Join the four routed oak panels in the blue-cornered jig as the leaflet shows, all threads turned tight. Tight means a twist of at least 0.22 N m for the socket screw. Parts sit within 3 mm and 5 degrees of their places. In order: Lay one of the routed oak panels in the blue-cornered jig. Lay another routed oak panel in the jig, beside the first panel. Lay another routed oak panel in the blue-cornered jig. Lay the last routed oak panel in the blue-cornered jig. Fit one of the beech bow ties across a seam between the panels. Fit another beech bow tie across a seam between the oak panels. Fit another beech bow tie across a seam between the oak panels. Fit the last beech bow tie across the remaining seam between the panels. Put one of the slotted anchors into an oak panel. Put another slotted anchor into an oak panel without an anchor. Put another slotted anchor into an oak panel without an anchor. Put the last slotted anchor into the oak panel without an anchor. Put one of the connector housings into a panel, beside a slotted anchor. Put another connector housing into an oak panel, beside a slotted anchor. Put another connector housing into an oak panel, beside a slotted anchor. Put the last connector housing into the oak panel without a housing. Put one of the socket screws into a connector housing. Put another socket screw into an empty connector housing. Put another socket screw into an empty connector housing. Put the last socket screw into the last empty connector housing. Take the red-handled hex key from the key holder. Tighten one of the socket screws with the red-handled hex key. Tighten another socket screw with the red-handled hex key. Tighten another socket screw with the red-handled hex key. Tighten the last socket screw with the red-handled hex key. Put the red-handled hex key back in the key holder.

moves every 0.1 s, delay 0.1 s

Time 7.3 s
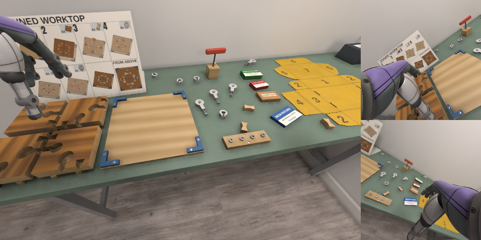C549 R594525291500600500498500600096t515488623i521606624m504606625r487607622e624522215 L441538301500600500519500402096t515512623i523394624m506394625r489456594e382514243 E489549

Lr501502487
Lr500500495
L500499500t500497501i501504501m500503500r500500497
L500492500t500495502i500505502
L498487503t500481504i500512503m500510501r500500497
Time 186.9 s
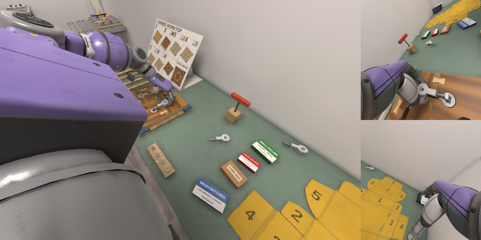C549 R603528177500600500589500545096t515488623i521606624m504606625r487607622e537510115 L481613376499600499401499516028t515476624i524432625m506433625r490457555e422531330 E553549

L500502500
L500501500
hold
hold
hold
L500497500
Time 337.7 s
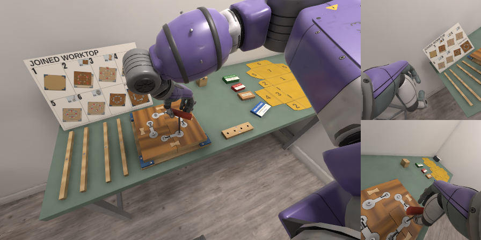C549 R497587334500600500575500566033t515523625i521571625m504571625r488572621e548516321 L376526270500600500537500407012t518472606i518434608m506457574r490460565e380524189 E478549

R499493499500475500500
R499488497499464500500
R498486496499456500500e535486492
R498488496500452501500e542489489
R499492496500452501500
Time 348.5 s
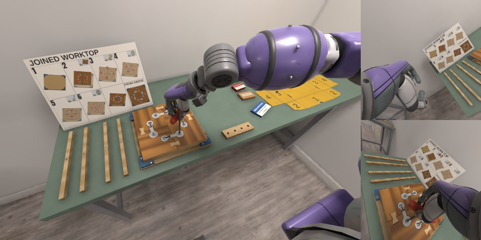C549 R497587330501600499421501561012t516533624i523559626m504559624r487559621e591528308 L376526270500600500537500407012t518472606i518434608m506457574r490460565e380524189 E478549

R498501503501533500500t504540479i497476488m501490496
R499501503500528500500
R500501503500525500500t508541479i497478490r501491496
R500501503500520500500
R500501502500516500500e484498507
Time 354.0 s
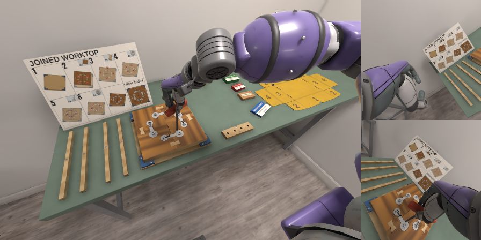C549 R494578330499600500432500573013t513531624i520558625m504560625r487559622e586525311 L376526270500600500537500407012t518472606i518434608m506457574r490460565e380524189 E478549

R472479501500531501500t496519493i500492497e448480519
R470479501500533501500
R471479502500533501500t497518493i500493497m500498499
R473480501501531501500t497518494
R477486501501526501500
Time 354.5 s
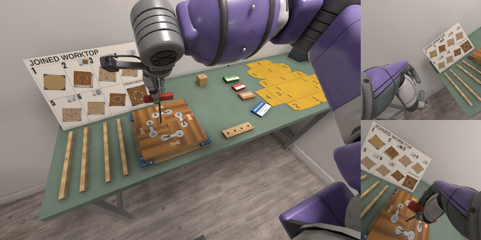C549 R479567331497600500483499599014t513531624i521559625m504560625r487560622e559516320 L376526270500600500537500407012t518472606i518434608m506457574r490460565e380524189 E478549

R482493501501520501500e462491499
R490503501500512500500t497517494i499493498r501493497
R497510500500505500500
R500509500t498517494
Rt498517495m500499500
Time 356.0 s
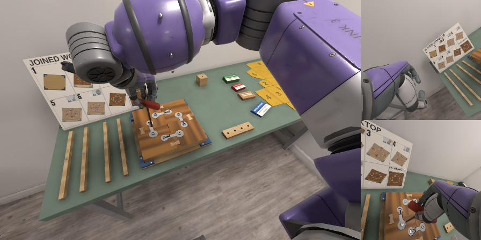C549 R470576333500600502534498594014t514531625i521559626m504560626r488559621e535515320 L376526270500600500537500407012t518472606i518434608m506457574r490460565e380524189 E478549

R499510501500506499500e490499498
R499505501e496499499
Re497499499
hold
hold
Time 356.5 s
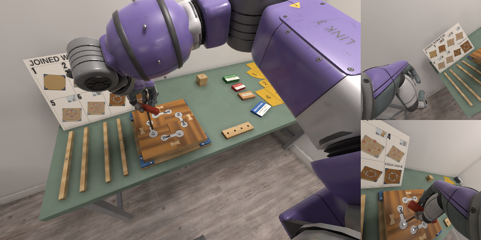C549 R469580334502600501540498591014t514531625i521559626m504560626r488559621e531515319 L376526270500600500537500407012t518472606i518434608m506457574r490460565e380524189 E478549

hold
hold
R500503499499499500500
R500506498499498500500
R500508498
R500508499
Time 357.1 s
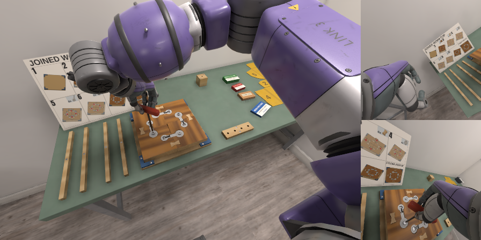C549 R469582333502600501539499592014t514531625i521559626m504560626r488559621e531515319 L376526270500600500537500407012t518472606i518434608m506457574r490460565e380524189 E478549

R500508500t500517495r501494497
R500506500
R500505500
R500504500
R500503500
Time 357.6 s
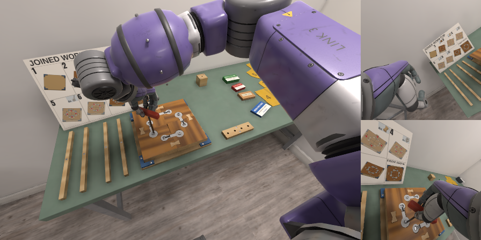C549 R469585333502600501539499592014t515532625i521560626m504560626r488558620e530518320 L376526270500600500537500407012t518472606i518434608m506457574r490460565e380524189 E478549

hold
Rt498516494r500496498
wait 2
R500498500
R500492500
R500487500
R500485500
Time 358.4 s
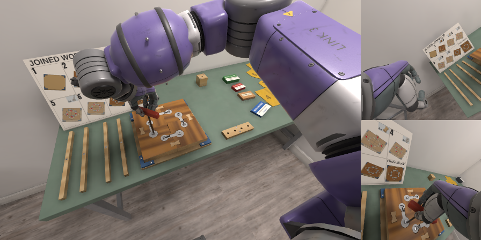C549 R469584333502600501539499592014t515532624i521560626m504560626r487558620e531517320 L376526270500600500537500407012t518472606i518434608m506457574r490460565e380524189 E478549

R500490501
R500496501
hold
hold
hold
R501500499501498501500
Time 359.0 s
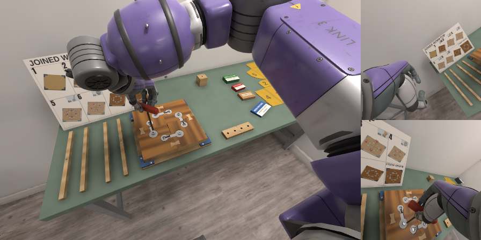C549 R469580333502600501539499592014t515532624i521560626m504560626r487558620e531515319 L376526270500600500537500407012t518472606i518434608m506457574r490460565e380524189 E478549

R501500499502496503500
R501500499502495504500
R501500499501496503500
R501500500
R501500500500499501500
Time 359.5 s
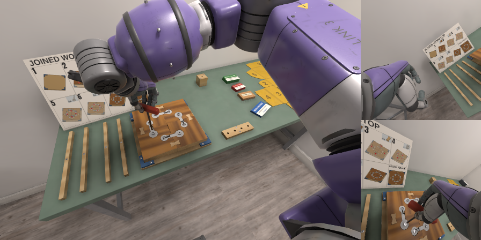C549 R469580333497600503533498594014t515532624i521560626m504560626r487558620e535515320 L376526270500600500537500407012t518472606i518434608m506457574r490460565e380524189 E478549

R500500500
hold
hold
R500503500t497516495m500498499r501497498
R500507500
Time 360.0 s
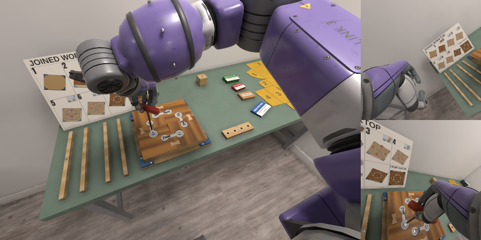C549 R470580333496600503532498595014t515532624i521560626m504560626r487558620e535515320 L376526270500600500537500407012t518472606i518434608m506457574r490460565e380524189 E478549

R500509500e497502500
R500508500
R500507500
R500506500r500497499
R500505500
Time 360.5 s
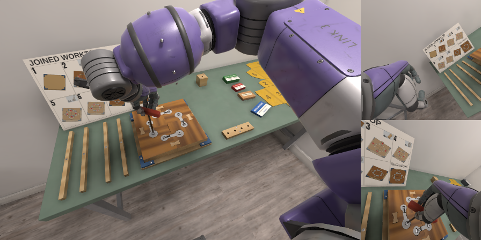C549 R470584333496600503532498595014t515532624i521560626m504560626r488559620e535517320 L376526270500600500537500407012t518472606i518434608m506457574r490460565e380524189 E478549

R500504500
hold
hold
hold
R500501501500511500500
R501502502500523500500
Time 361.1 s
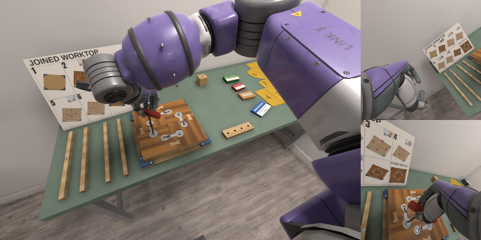C549 R470586333496600503532498595014t514532624i521560626m504560626r488560620e535518321 L376526270500600500537500407012t518472606i518434608m506457574r490460565e380524189 E478549

R501502501500528499500e478502496
R502502501500526499500e478494494
R501501501500516500500
hold
Rt500516495
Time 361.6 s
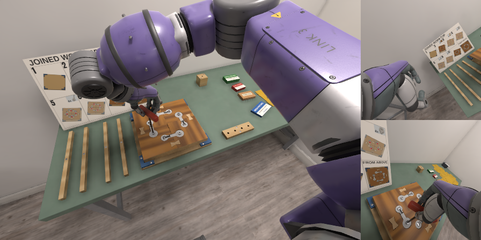C549 R470586334498600504567498574014t514532624i521560626m504561626r488560620e526518319 L376526270500600500537500407012t518472606i518434608m506457574r490460565e380524189 E478549

hold
Rt500512496i500494498m500498499r501497499
Rt500504499i500498500m500499500r500499500
Rt500499500i500501500m500501500r500501500
Rt499499500i500501500m500502500r500502500
Rt499499500i500502500m500502500r500502500
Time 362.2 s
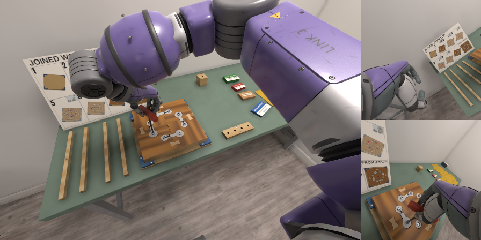C549 R470586334498600504567498574016t515530624i521561626m504561626r488561620e525518319 L376526270500600500537500407012t518472606i518434608m506457574r490460565e380524189 E478549

Rt500498500i500503500m500503500r500503500
Rt500494500i500507500m500506500r500506500
Rt500493500i500509500m500508500r500509501
Rt501495500r500506501
Rr500503501
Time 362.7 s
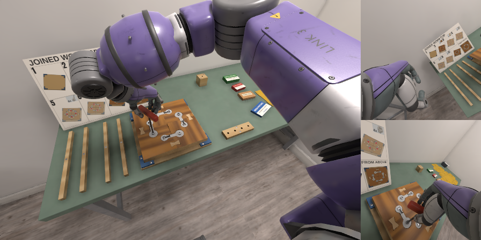C549 R470586334498600504567498574031t514524624i521569626m504569626r488569621e525518319 L376526270500600500537500407012t518472606i518434608m506457574r490460565e380524189 E478549

Rr500501501
hold
hold
R500500500499502499500
R500500500498503499500
R500499500497506499500
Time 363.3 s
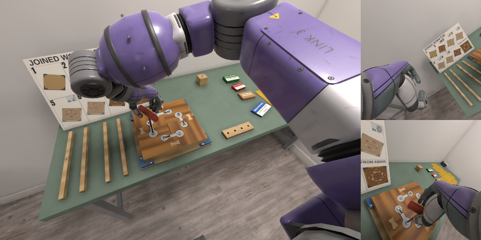C549 R470586334499600503569499573034t515523624i521571626m504571626r488571622e525518319 L376526270500600500537500407012t518472606i518434608m506457574r490460565e380524189 E478549

R500497501497507499500
R499492500498503499500
R499487500500496499500
R499485499500484500500e508484499
R499487498500472500500
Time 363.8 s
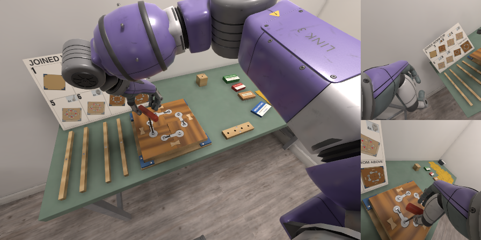C549 R470582334500600500569500572034t515523624i521571626m504571626r488571622e524517318 L376526270500600500537500407012t518472606i518434608m506457574r490460565e380524189 E478549

R498492497500460500500
R498498496500451500500
R499499496500447500500e543495504
R500500495500446500500e548496502
R501500494499446500500e551500500
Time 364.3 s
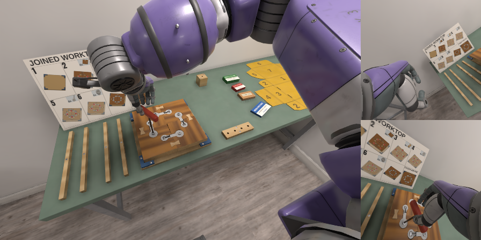C549 R469580332501600501492500600034t515523624i521571626m504571626r488571622e540511320 L376526270500600500537500407012t518472606i518434608m506457574r490460565e380524189 E478549

R501500495499448500500e547505498
R502500496499448501500e545507496
R504501497499448500500e535502494
R504500498499454500500e524497494
R503498500499461501500
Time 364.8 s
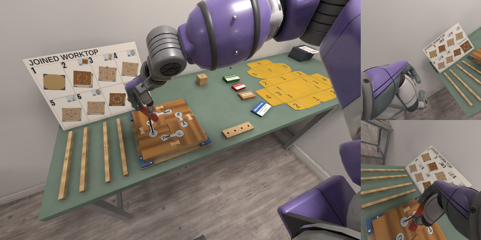C549 R470580329502600500418501557034t515523624i521571626m504571626r488571622e563512318 L376526270500600500537500407012t518472606i518434608m506457574r490460565e380524189 E478549

R502501500499464501500
R502500501500464501500e504529505
R503499500500462501500e500542507
R505501500500461500500
R504502501500464500500
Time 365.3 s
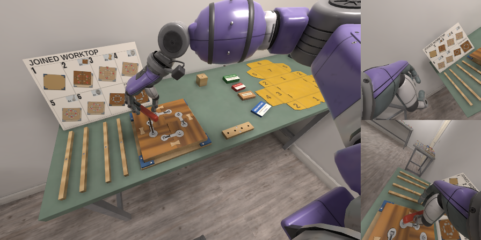C549 R472579329500600500402500482034t515523624i521571626m504571626r488571622e567523319 L376526270500600500537500407012t518472606i518434608m506457574r490460565e380524189 E478549

R502505500500469500500
R501509500500479500500
R501512501500489500500
R501513501
R500511500501503500500
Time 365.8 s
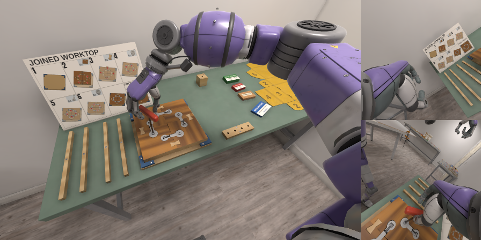C549 R473583329500600500417500444034t515523624i521571626m504571626r488571622e560531321 L376526270500600500537500407012t518472606i518434608m506457574r490460565e380524189 E478549

R498507500501519499500
R497504499500534499500
R497500499500540501500e519483495
R497499499500539501500
R496499500500539501500
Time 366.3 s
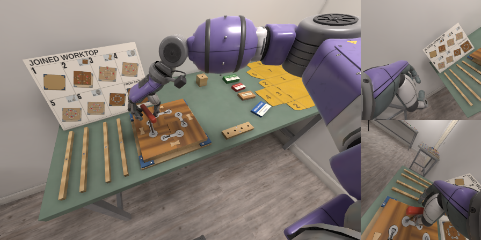C549 R472586329501600500401501490034t515522624i521571626m504571626r488571622e566529320 L376526270500600500537500407012t518472606i518434608m506457574r490460565e380524189 E478549

R496500500500538500500e500492499
R496500501500538500500
R496500503500542500500
R496500504500545501500
R497500504501548501500e469501506
